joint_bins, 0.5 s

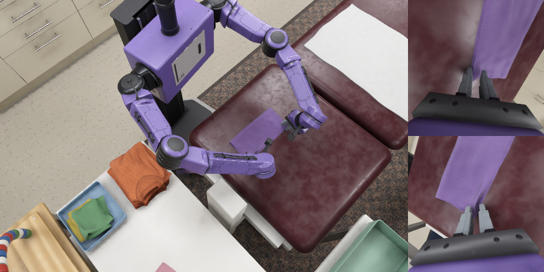R joints 97 27 60 73 -22 -85 123, 525 -109 792, -33 32 -89, 90 40 -19, 18. L joints 82 9 84 44 55 126 -109, 563 110 792, -39 8 -92, -91 16 39, 20. Torso joints 670. Base. Camera 654 -547 2024, -26 30 -92, 80 60 -4

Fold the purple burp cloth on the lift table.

158 144 127 172 85 147 130 85 133 183 156 215 110 113 172 81 129 128 128 128
